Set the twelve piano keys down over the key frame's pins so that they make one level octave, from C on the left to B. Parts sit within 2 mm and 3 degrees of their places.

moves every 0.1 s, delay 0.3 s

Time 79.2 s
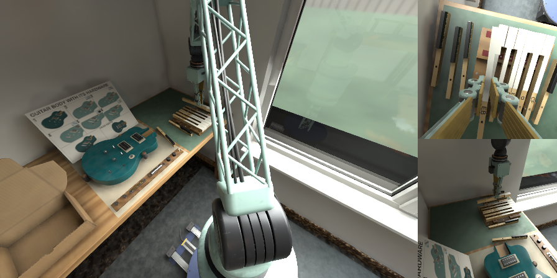C546 R487655480499600500442499418011e501492393

R499506499
hold
hold
hold
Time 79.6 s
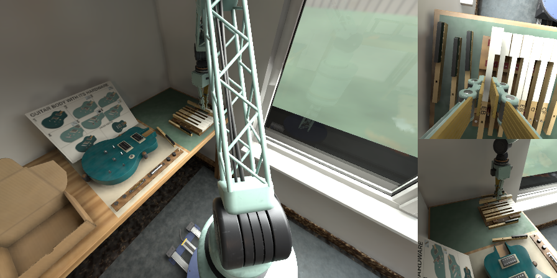C546 R492662480500600500439499421011e504495396

hold
R500501501
R500501501499500499500
R500502501
R500502500
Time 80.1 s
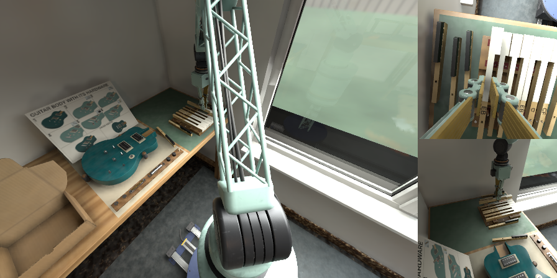C546 R492662480500600500439500421011e504495396

R500503500
R500503500
R500504500
R500504499
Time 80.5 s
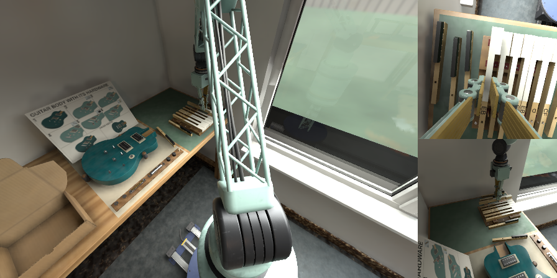C546 R492663480501600499439499421011e503496397

R500505500
R500505500
R500505500
R500505500
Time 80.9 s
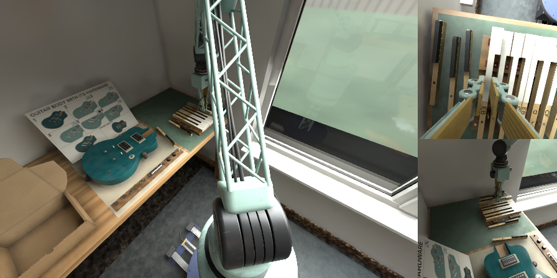C546 R492664480501600499439499421011e503497398

R500505500
R500505500
R500505500
R500505500
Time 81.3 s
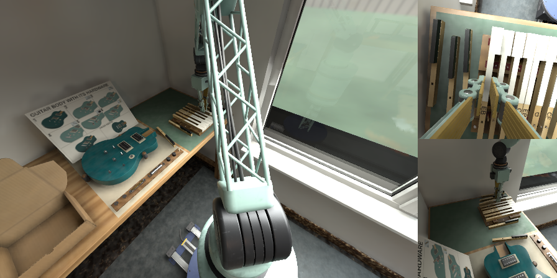C546 R492667480501600499439499421011e503498399

R500503500
hold
hold
R500500500500500500510
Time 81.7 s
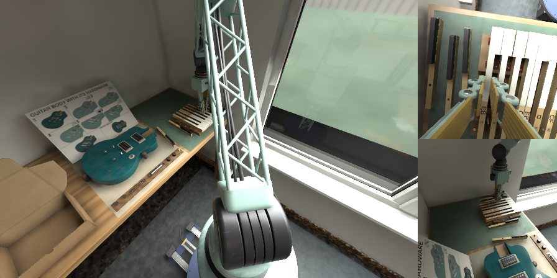C546 R492669480500600499439499421012e503500400

hold
R500499500
R500492500
R499483498500499500500
R492472491502494500500
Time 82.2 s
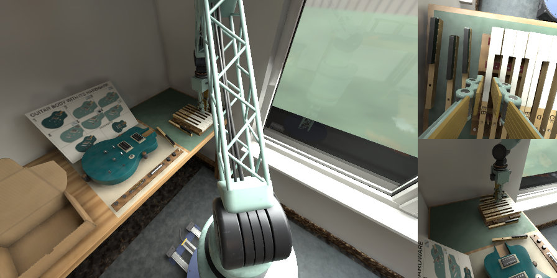C546 R492669480500600499439500421019e503500400

R485468484504486499500
R478475476506475498500
R475488473507466498500
R475497474507462497500
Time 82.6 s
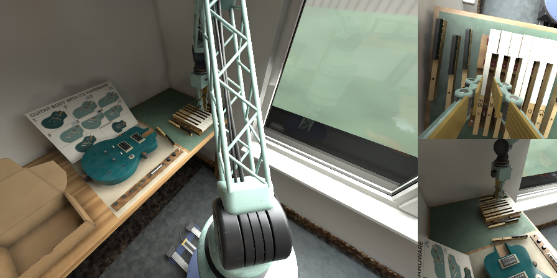C546 R491662479500600500442501418022e502495395

R477498476507461496500
R478499476507461496500
R479499476508462496500
R479499476508462496500
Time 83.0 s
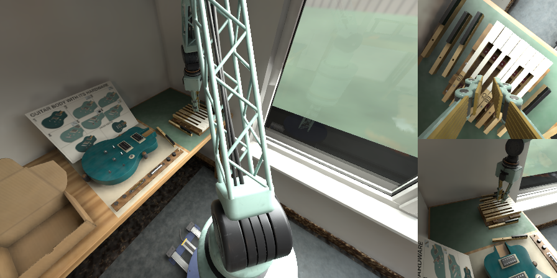C546 R479655467501599514493514401022e497483382

R478499476508462495500
R478500476508463495500
R478500477508464495500
R485500483506474496500
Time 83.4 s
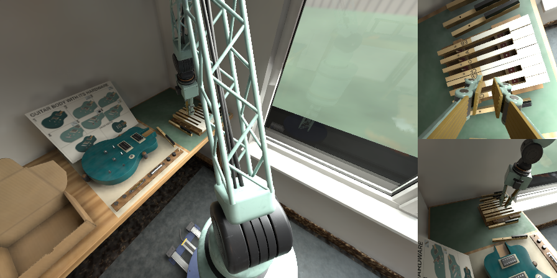C546 R471655458498597525544523413022e492476373

R490501489504484498500
R492502492503489499500
R491502490502489499500
R491502490503489498500
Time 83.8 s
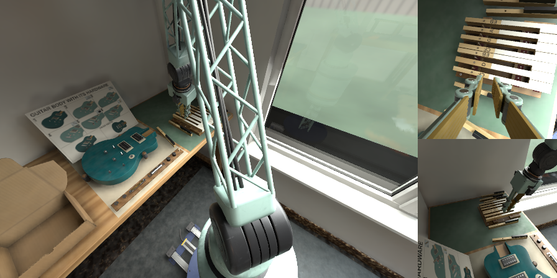C546 R462654449490593534583527452022e489472367

R492502491503489498500
R490502488505484496500
R483501481509474494500
R477501476513466492500
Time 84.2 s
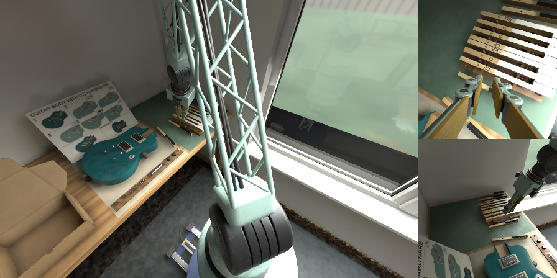C546 R459654446486592536591526467022e489471365

R476501474514463492500
R475502473513463492500
R473504471513463493500
R473510472510468494500
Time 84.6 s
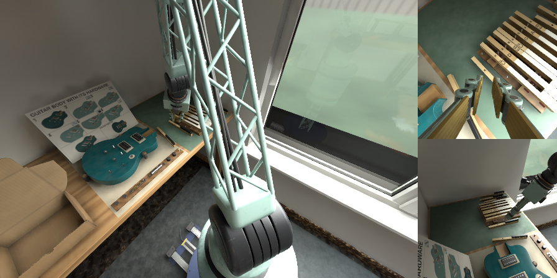C546 R452654438480588543598518510022e486470362

R477518476505477496500
R483521482501486498500
R491517491499493499500
R497511496
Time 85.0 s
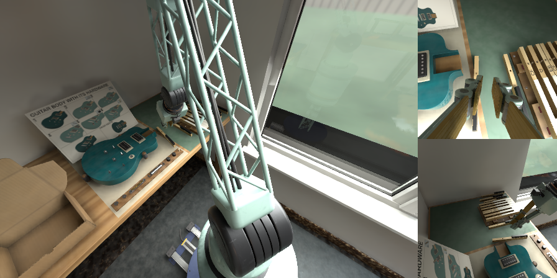C546 R441657426468583545582501557022e480471362

hold
hold
hold
hold
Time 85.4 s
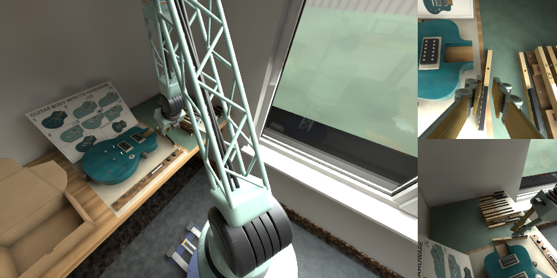C546 R437664422466584542577499564022e476476367

R500506500
R500511500
R500514501
R500512500
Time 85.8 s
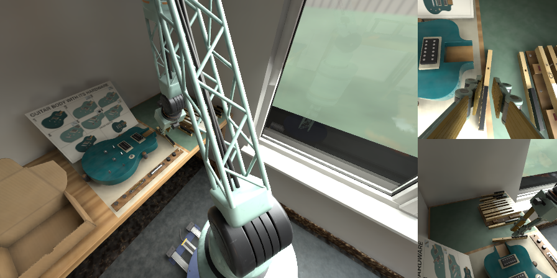C546 R437664422465584542577500564022e476476367

R500511500
R500509500
R500505500
hold
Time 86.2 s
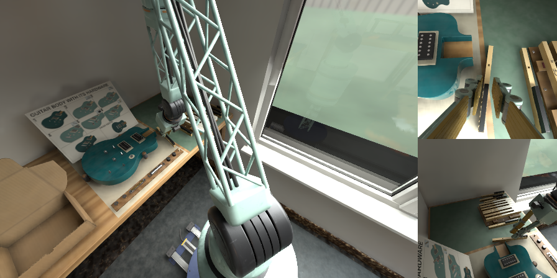C546 R437669422465584542577500564022e474481372

hold
R500500500500500500478
hold
hold
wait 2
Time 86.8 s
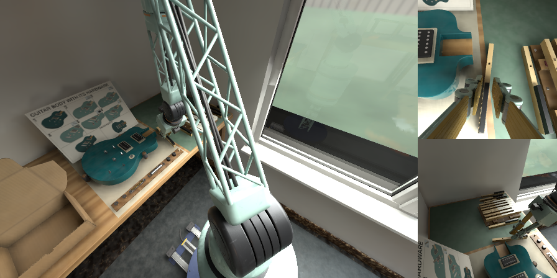C546 R437671423465584542577500564022e473483374

hold
hold
hold
R500492500
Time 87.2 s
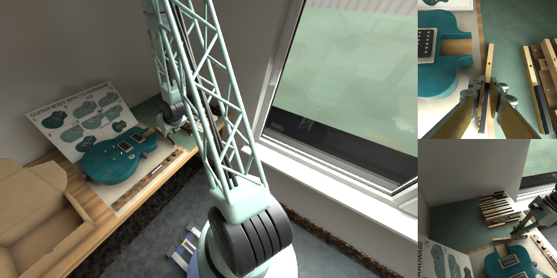C546 R437671423465584542577500564009e473483374

R500482500
R503467503499499500500
R507458508499498500500
R516464518499496500500
R524476528500495500500
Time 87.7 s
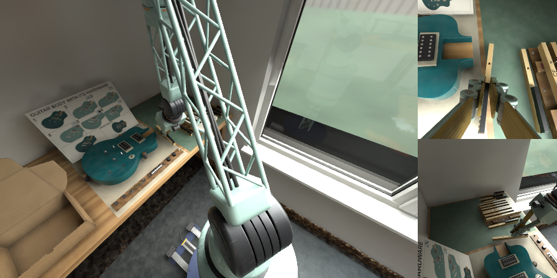C546 R437666423465584542577500564009e474480371

R529488536500494501500
R532494536500493501500
R533498537501494500500
R532500537502494500500
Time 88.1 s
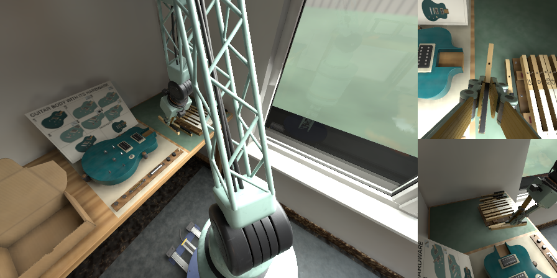C546 R445653431463585539572500569009e487469362

R529501533502495500500
R524503529501496500500
R518506522501497499500
R512510516501498499500
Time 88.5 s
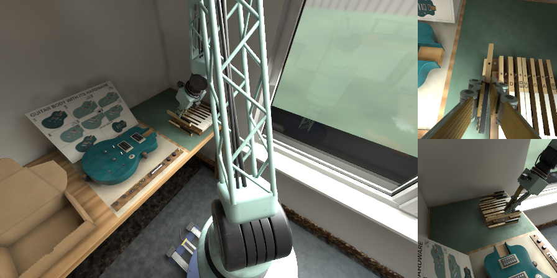C546 R459652447459584535565500576009e501472370

R507511509
R503510503501500500500
R501506500
R500503500
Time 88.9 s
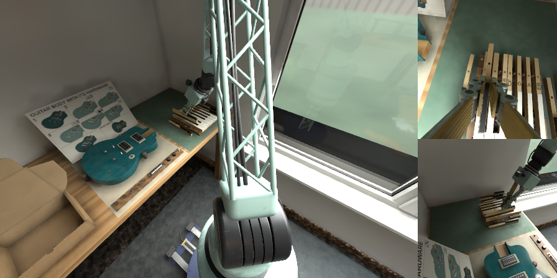C546 R466655456457584533561500579009e508477377

hold
hold
hold
R500500499500500499500
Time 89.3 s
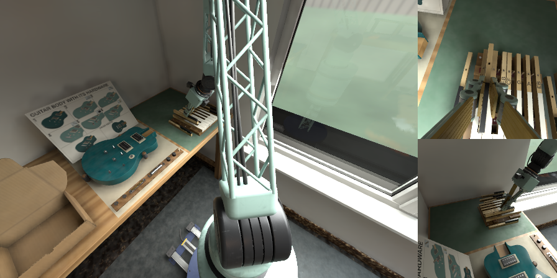C546 R467658456457584533561500579009e509479380

R500501499
R500501499500501498500
R500502500
R500502500
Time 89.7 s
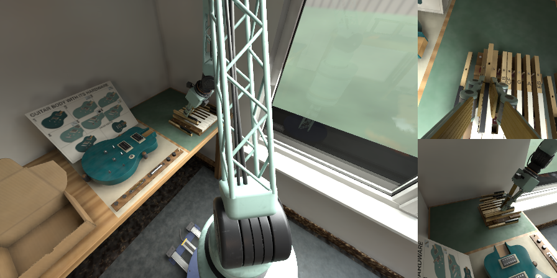C546 R467658456458584533561499579009e508479380

R500503501
R500504500
R500504500
R500504500
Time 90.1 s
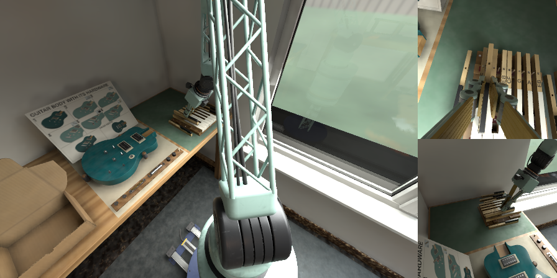C546 R467659456459585534562499579009e507479380

R500505500
R500505500
R500505500
R500505499
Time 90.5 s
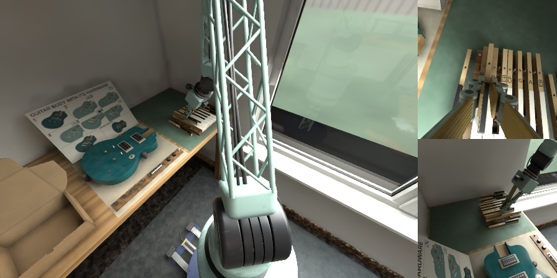C546 R467661456459585534562499579009e507480381

R500505500
R500505500
R500504500
R500504500
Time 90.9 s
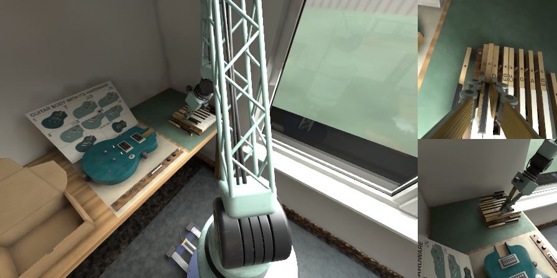C546 R467663456459585534562499579009e507482383

hold
hold
hold
R500500500500500500510
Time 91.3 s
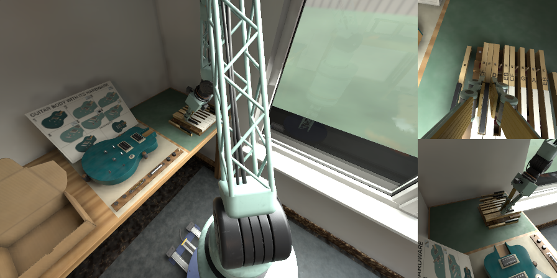C546 R467665456459585534562499579009e507483385

R500500500500500500504
R500495500
R500487500
R494482491500500501506
R484481477500501501500
R479491470500502501500
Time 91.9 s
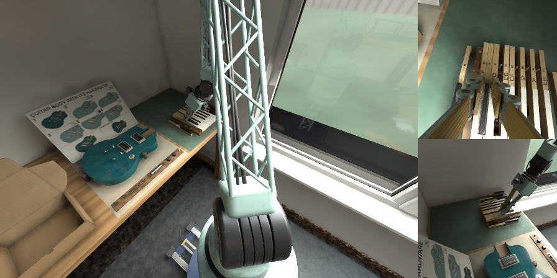C546 R467664456459585534562499579015e507483384

R480506472
R486517482500500501500
R493517491
R499511497499500501500
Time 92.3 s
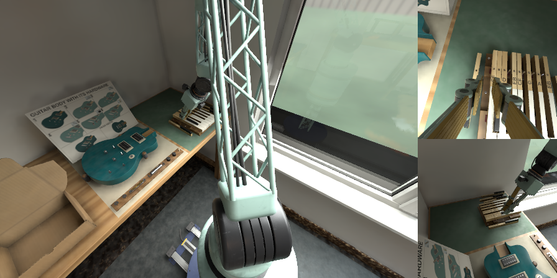C546 R462657448459584535563499577021e504476377

hold
R500501499
hold
hold
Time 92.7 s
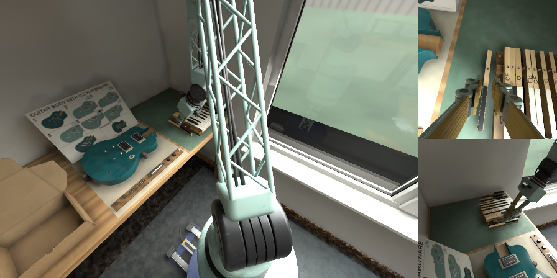C546 R458663443458584535564499577021e500480379

hold
R500505500
R500511500
R500514500
R500512499
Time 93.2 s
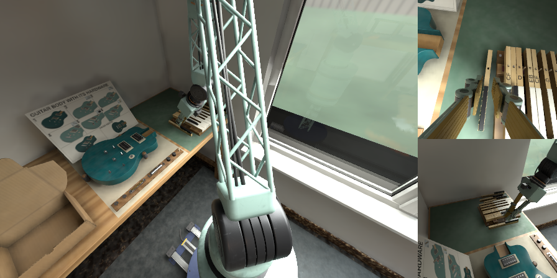C546 R458664443458584535564500577021e500480380

R500510500
R500509500
R500505500
hold
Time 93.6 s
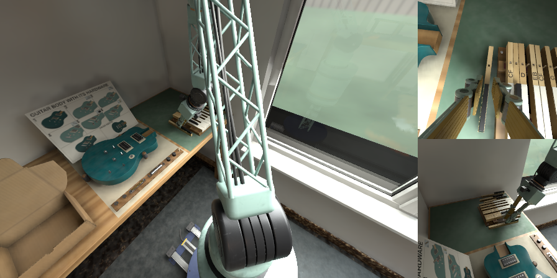C546 R458669443458584535564500577021e499484384

R500500500
R500500500500500500479
hold
hold
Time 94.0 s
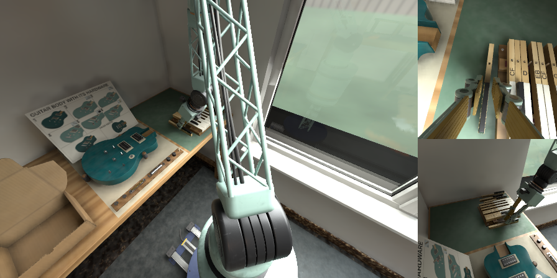C546 R458671443458584535564500577021e499486386

hold
hold
hold
hold
hold
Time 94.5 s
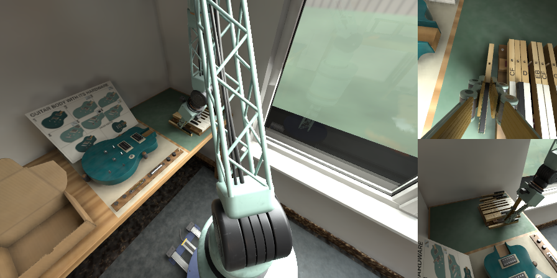C546 R458671443458584535564500577009e499486386

R500494500
R500485500
R501472501
R503463504
R509463513500499500500
R516469523500498500500
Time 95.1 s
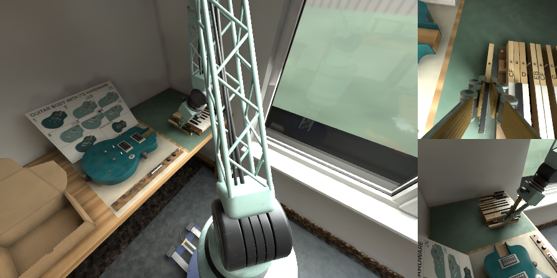C546 R458669443458584535564500577009e499483383

R521483530
R522494531500498501500
R518503528
R514506521
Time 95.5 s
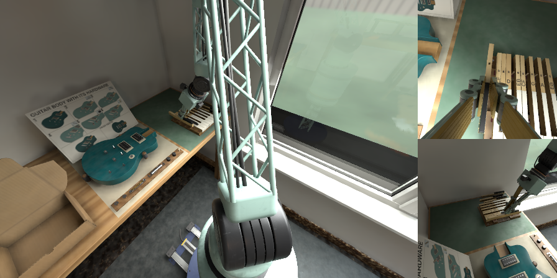C546 R460655447458584535563499577009e505474373

R510508514
R507512510501500499500
R503511505
R501507501
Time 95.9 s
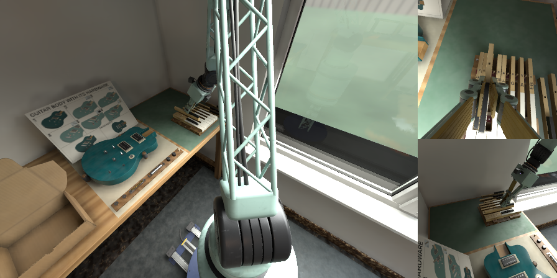C546 R470653459456584532561501579009e511477378

R500503500
hold
hold
hold
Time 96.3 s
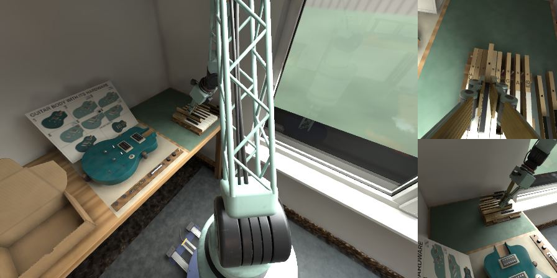C546 R472658462457584533561500580009e512481382

R500500500
R500501499500501500500
R500502499500501499500
R500502500
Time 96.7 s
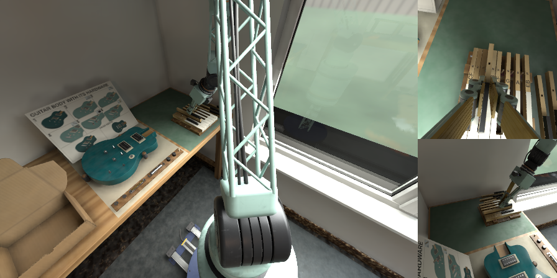C546 R472658462457584533561500579009e512481382

R500503500
R500504500
R500504500
R500504500
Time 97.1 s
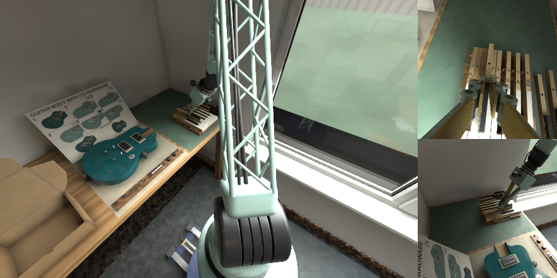C546 R472658462458584534561499579009e511481382

R500504500
R500505500
R500505499
R500505500
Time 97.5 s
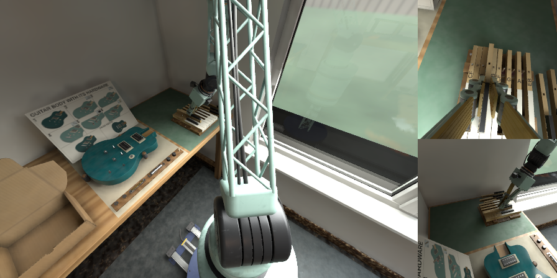C546 R471660462458584534561499579009e511482384

R500505500
R500506500
R500506500
R500505500
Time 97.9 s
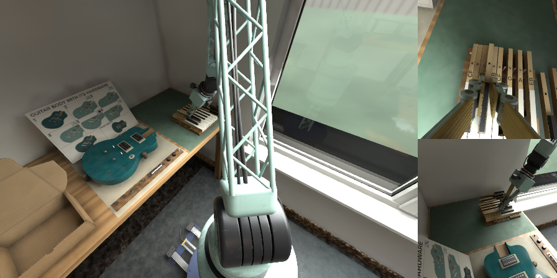C546 R471662462458584534561499579009e511483385

R500503500
hold
hold
R500500500500500500510
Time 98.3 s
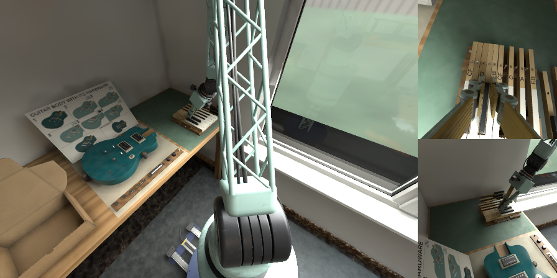C546 R471665462458584534561499579009e511485387

R500500500500500500504
R500496500
R500487500
R509481506500500500508
R524481517500499501500
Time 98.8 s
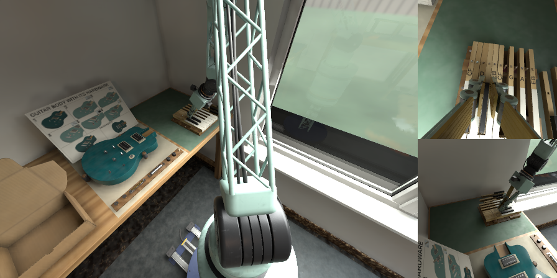C546 R471665462458584534561499579009e511485387

R537487527500498501500
R543494531500497501500
R544500533501497502500
R545504534501498502500
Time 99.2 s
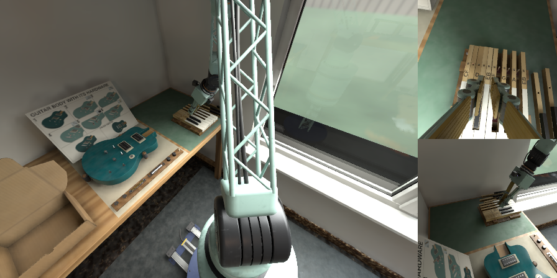C546 R476658465457584534561499579020e515482384

R541506530501499501500
R533511524502499501500
R522514517
R511514509
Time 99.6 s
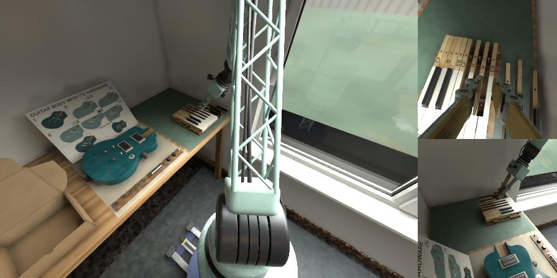C546 R495657479454583532558501582021e529487389

R503509503
hold
hold
hold
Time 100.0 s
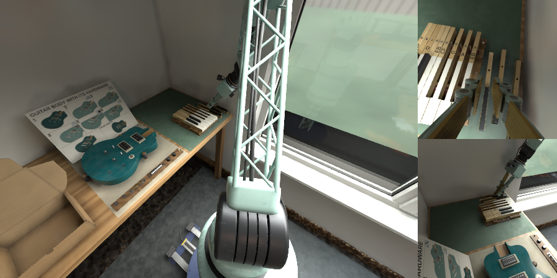C546 R506663486452582531556501583021e537495395

hold
R499506500
R500511500
R500513500
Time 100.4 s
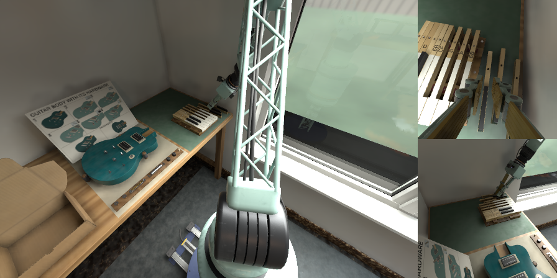C546 R506664486453582533557500582021e537495396

R500511500
R500511500
R500510500
R500505500
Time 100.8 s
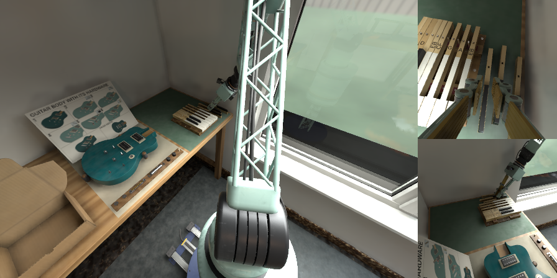C546 R506667486453582532557500582021e537497398

hold
hold
R500500500500500500479
R500500500
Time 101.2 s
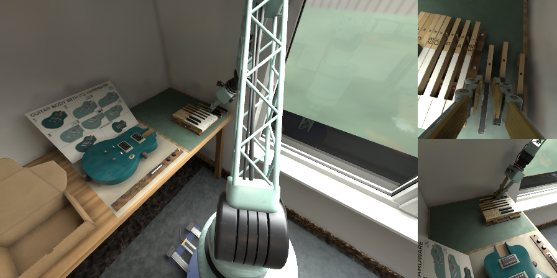C546 R506671486453582533557500582021e537500400

hold
hold
hold
hold
hold
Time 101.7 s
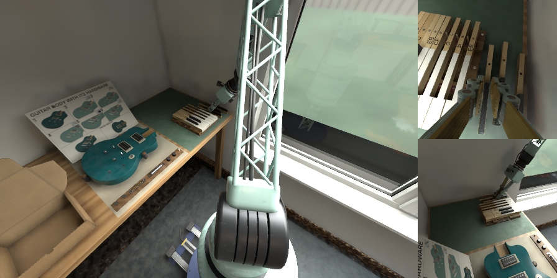C546 R506671486453582533557500582010e537500400

hold
R500492500
R499482499
R496467497
R490459494
R478463486499501500500
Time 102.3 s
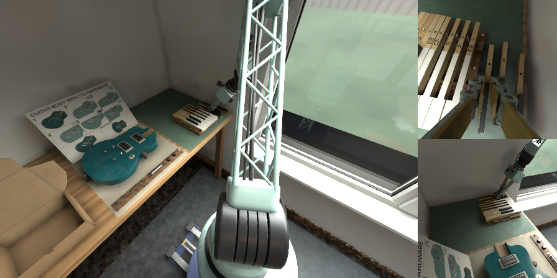C546 R506670486453582533557500582009e537499399

R465475480499502500500
R458489477
R459496476500501500500
R466502479
